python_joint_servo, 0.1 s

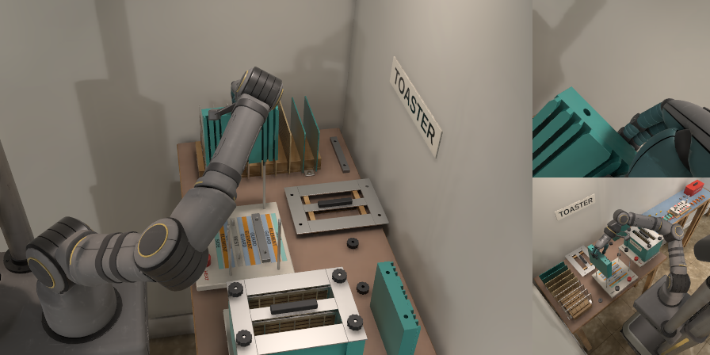R joints 45 66 114 94 -36 65 -32, 403 242 287, -2 26 -96, 0 96 26, 26, tips 12 19 104, 18 56 105, 4 57 105. Torso joints 532. Base. Camera 275 -780 1009, 13 75 -65, 99 -17 0
arm.servo_j([0.782, 1.154, 1.991, 1.644, -0.620, 1.133, -0.554])
arm.gripper.move(0.026)
arm.move_thumb(0.012, 0.019, 0.104)
arm.move_index(0.018, 0.056, 0.105)
arm.move_middle(0.004, 0.057, 0.105)
torso.move(0.532)
base.move(0.000, 0.000, 0.000)

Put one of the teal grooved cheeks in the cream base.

arm.servo_j([0.784, 1.164, 1.985, 1.654, -0.622, 1.131, -0.564])
arm.gripper.move(0.011)
arm.move_thumb(0.014, 0.041, 0.097)
arm.move_index(0.017, 0.044, 0.101)
arm.move_middle(0.004, 0.051, 0.103)
